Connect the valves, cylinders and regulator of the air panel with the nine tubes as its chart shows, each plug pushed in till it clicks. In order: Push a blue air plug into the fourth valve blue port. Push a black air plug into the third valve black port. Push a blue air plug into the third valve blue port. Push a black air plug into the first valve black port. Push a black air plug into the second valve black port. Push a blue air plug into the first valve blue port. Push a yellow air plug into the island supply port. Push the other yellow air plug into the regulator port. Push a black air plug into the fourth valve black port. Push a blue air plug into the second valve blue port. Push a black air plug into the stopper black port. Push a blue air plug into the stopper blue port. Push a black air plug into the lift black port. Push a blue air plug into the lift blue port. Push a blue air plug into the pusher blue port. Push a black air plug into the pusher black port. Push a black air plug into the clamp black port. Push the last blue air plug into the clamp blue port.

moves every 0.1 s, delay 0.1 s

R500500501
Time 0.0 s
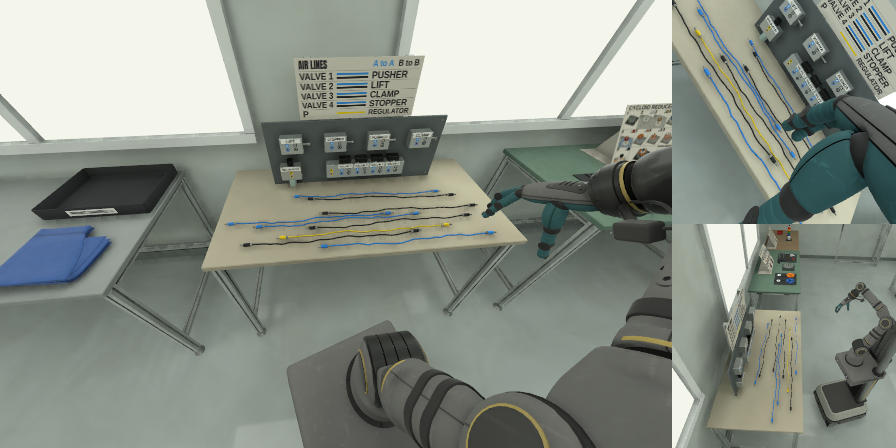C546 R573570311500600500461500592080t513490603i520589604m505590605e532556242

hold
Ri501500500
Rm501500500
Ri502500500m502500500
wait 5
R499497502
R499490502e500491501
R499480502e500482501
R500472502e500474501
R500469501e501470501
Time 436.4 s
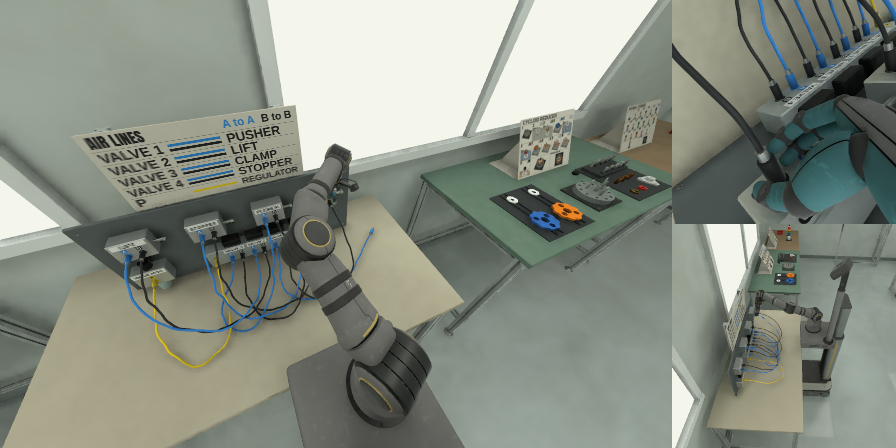C546 R493635404527583549419547465024t513521604i520557605m505558605e485585316

R499487487
R499481480
R502474473500502502500
R508470472500504503500
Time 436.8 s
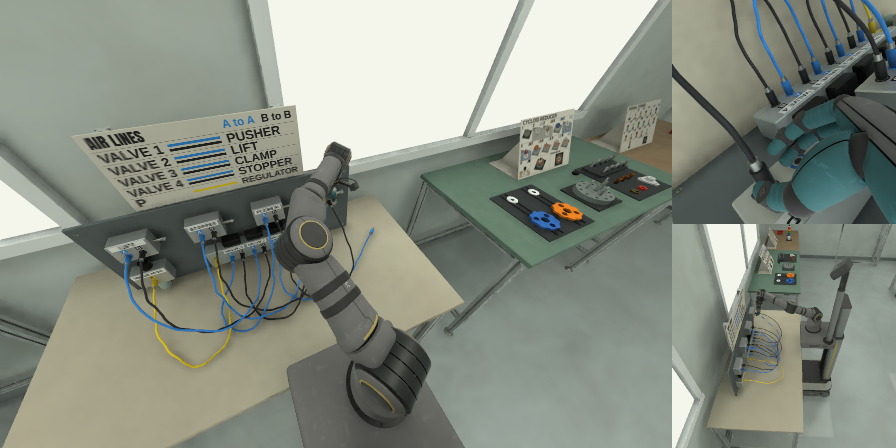C546 R493630399527583550419547466024t513521604i520557605m505557605e483581312

R520470484499509507500
R534473500499513509500e517488505
R549482517499517512500t499501500e528497523
R559490528499519514500e538504534
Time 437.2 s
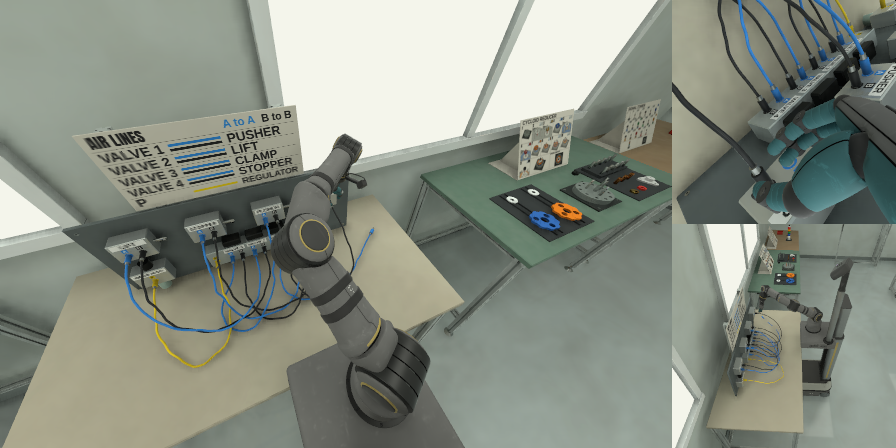C546 R500622397525585546412540475024t513521604i520557605m505557605e486576311

R563502532499520515500e543508538
R562513532500521515500e543512536
R553530527500521515500e535516530
R543546523500521515500e527520526
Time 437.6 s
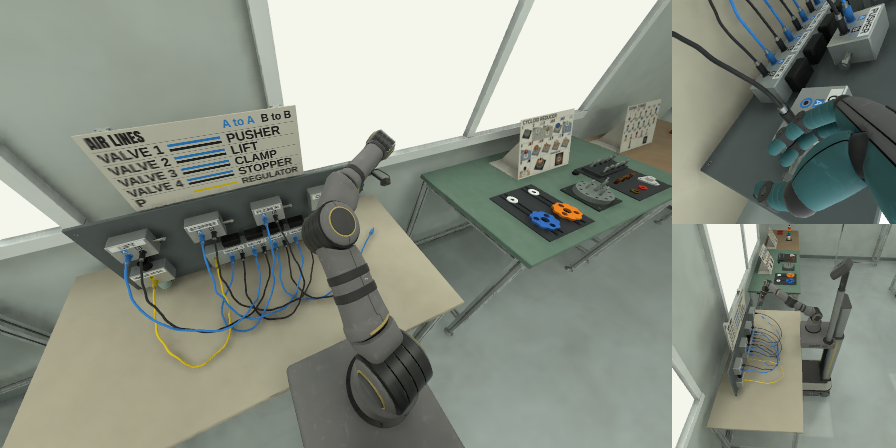C546 R520626407520589540403523497023t512522604i520557605m505557605e498579321

R534559520500521515500e521524523
R530568518500521515500e519527522
R528572516500521515500e519529520
R527573515500521514500e521532520
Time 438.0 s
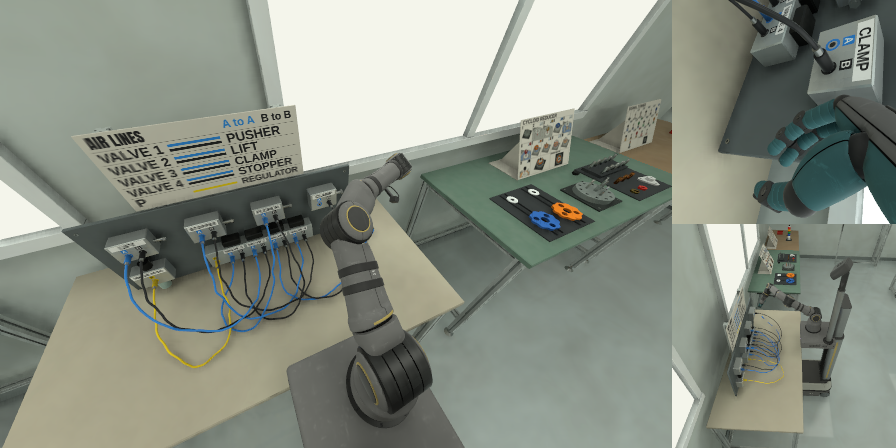C546 R529646412514592535402508518023t512522604i520557605m505557605e505587328

R526573514500521514500e523534519
R525573514500520514500e525537517
R522569512500518512500e525537515
R518563509500514510500e523536512
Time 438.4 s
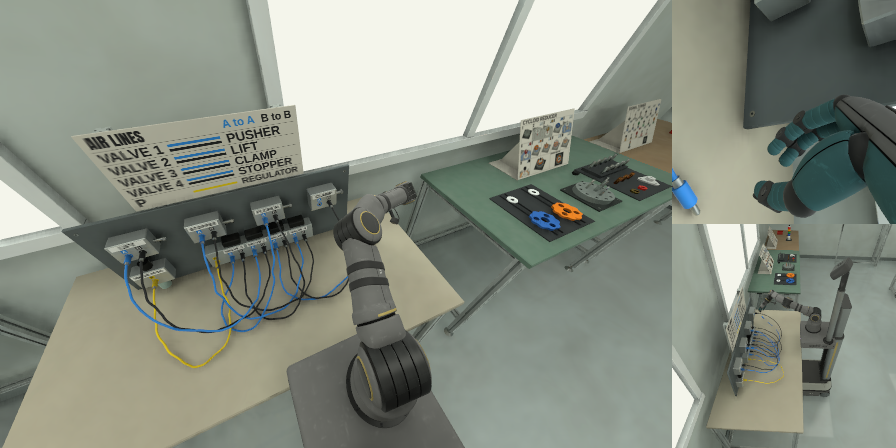C546 R536668416508594533408494538023t512522604i520557605m505557605e512597334

R512550505500509506500
R506536503
R502521501501502501500
hold
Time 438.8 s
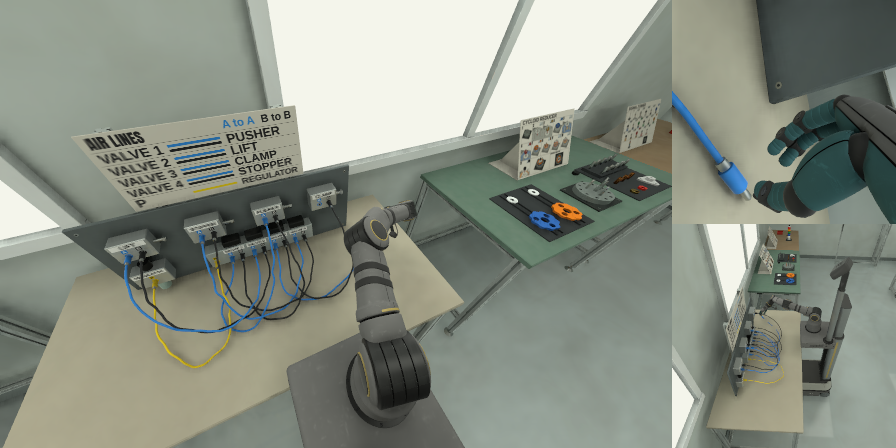C546 R538679417506594532410491543023t512522604i520557605m505557605e517605336

hold
hold
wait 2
R500503499
R500507498
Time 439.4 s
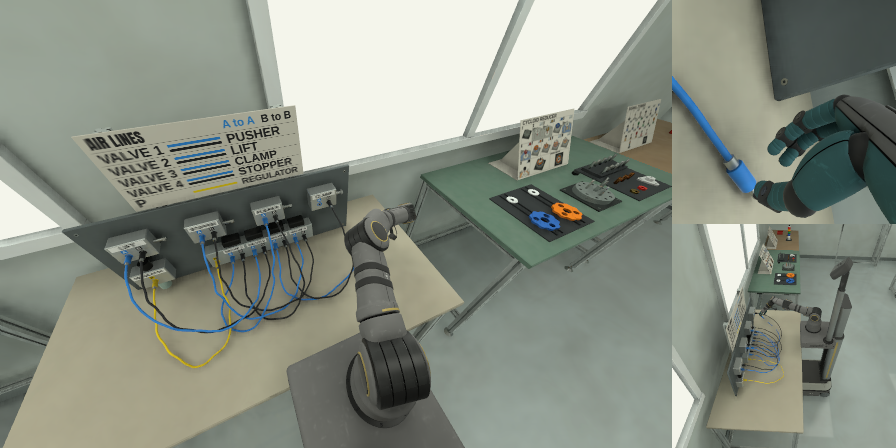C546 R538680417506594533410491544023t512522604i520557605m505557605e517606336

R500514497500501501500
R501517497
R501517497
R500515498
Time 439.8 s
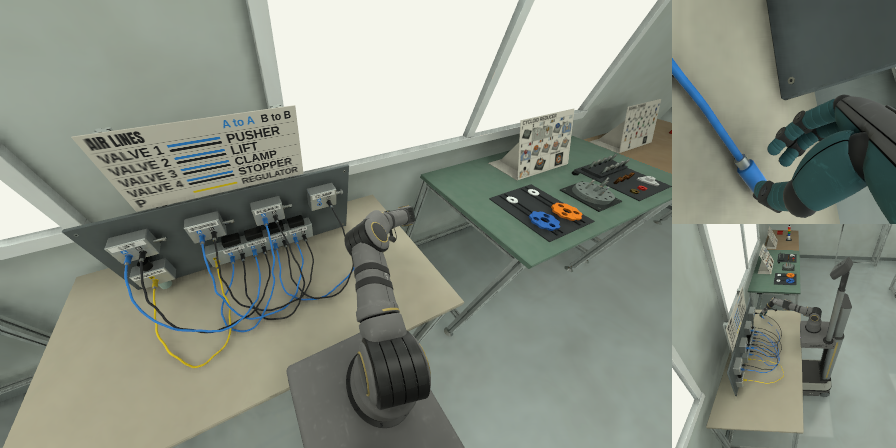C546 R538684416506594533411490544023t512522604i520557605m505557605e518608336

hold
hold
hold
hold
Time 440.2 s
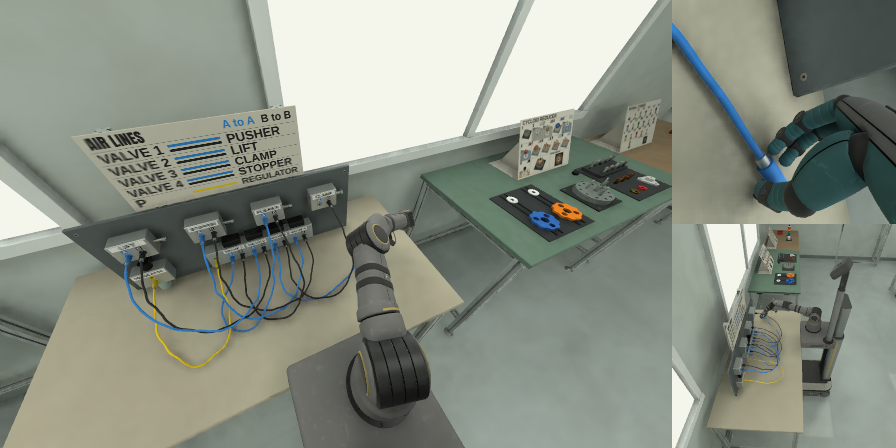C546 R538687416505594533411490544023t512522604i520557605m505557605e518609336

Rt500504500i500496500m500495500
hold
Ri500496500m500495500
Rt500503500i500495500m500495500
R500500500t500503500m500495500
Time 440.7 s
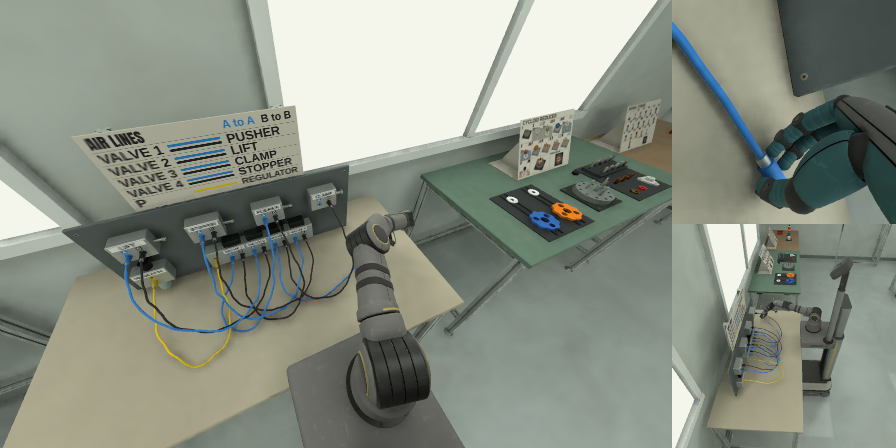C546 R538687416505594533411490544014t512526604i520552605m506552605e518609336

Rt500503500i500495500m500495500
Rt501500500i499499500m500499500
Rt501509497i499496498m499496497
Rt502518494i498493497m499492496
